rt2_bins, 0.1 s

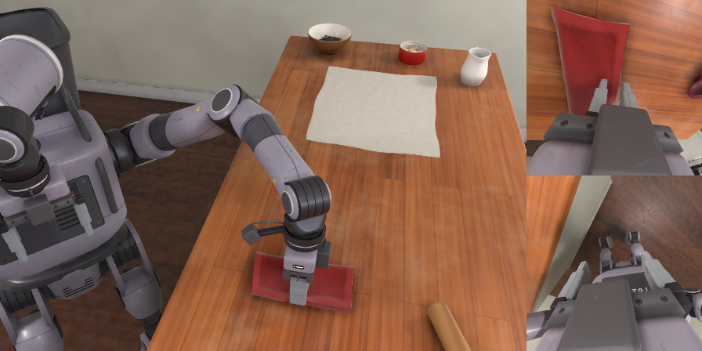R 341 16 1226, 0 0 -100, 0 -100 0, 94. L 562 355 1092, 8 -8 -99, 71 -69 11, 26. Camera 952 53 1790, -65 39 -65, 52 85 -2

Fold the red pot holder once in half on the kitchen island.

0 128 128 128 128 128 128 0 128 128 130 128 128 128 183
